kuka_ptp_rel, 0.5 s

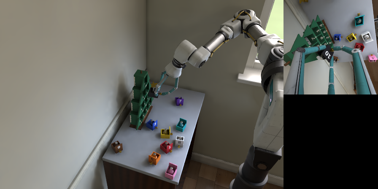R joints 94 70 -109 135 59 -67 -52, 519 -255 1042, 37 6 -93, -54 82 -17, 36, tips 0 -27 200, 14 8 199, -24 18 201. Torso joints 479. Base. Camera 210 758 1912, 29 -71 -64, -93 -37 -1

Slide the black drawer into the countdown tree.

PTP_REL {A1 1.06, A2 -0.81, A3 2.27, A4 -4.69, A5 3.88, A6 -1.00, A7 -2.38}
GRIP(20.8)
